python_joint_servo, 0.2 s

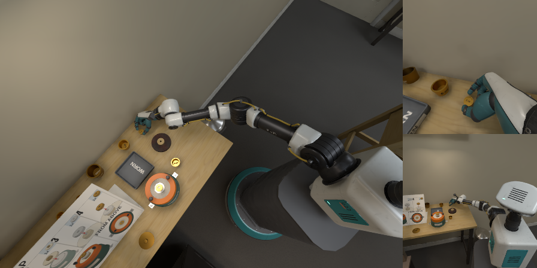R joints 7 65 60 62 -28 61, 455 -757 890, 63 21 -74, 32 -95 0, 17, tips 15 25 124, 15 69 125, 6 45 64, -10 42 57, -22 41 52. Torso joints 326. Base. Camera 438 -299 1792, -23 -27 -94, -80 60 2
arm.servo_j([0.119, 1.142, 1.047, 1.086, -0.486, 1.071])
arm.gripper.move(0.017)
arm.move_thumb(0.015, 0.025, 0.124)
arm.move_index(0.015, 0.069, 0.125)
arm.move_middle(0.006, 0.045, 0.064)
arm.move_ring(-0.010, 0.042, 0.057)
arm.move_little(-0.022, 0.041, 0.052)
torso.move(0.326)
base.move(0.000, 0.000, 0.000)

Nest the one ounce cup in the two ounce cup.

arm.servo_j([0.136, 1.134, 1.029, 1.115, -0.489, 1.021])
arm.gripper.move(0.023)
arm.move_thumb(0.015, 0.021, 0.124)
arm.move_index(0.015, 0.073, 0.125)
arm.move_middle(0.006, 0.045, 0.070)
arm.move_ring(-0.010, 0.041, 0.061)
arm.move_little(-0.022, 0.040, 0.056)
